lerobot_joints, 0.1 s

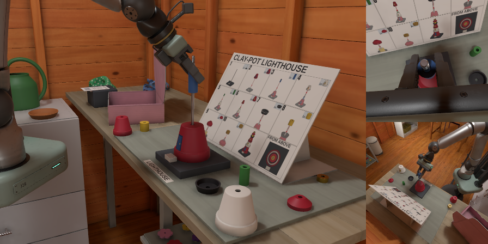R joints 13 8 22 106 31 35 -52, 583 138 244, 50 41 -76, 62 -78 -1, 22. Torso joints 448. Base. Camera 838 -707 392, -31 91 -29, 95 33 1
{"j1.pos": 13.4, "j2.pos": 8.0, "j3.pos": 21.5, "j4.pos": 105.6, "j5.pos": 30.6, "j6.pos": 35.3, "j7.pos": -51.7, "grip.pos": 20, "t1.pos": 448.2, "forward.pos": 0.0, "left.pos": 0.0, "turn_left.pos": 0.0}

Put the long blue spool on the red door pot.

{"j1.pos": 14.3, "j2.pos": 10.7, "j3.pos": 22.9, "j4.pos": 110.6, "j5.pos": 35.0, "j6.pos": 28.7, "j7.pos": -58.0, "grip.pos": 0, "t1.pos": 448.2, "forward.pos": 0.0, "left.pos": 0.0, "turn_left.pos": 0.0}
